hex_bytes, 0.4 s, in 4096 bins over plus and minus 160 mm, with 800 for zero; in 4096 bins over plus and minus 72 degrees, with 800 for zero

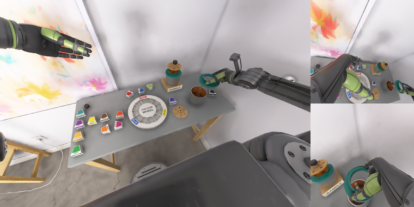R 325 395 486, -52 74 42, 63 0 78, 59, tips 15 -5 124, 14 94 126, 6 45 63, -10 43 56, -22 41 51. L -231 164 354, 85 48 22, 40 -31 -86, 96, tips 15 12 123, 21 -106 124, 4 -106 125, -13 -107 122, -28 -104 102. Base. Camera 608, 0 80 61, 100 0 0

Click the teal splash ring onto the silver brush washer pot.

6EB79CAA37F98077FA8AA800800800800800800800800800800800800800800800800800800800800800000800800800800800800800800800800800800800800800800800800
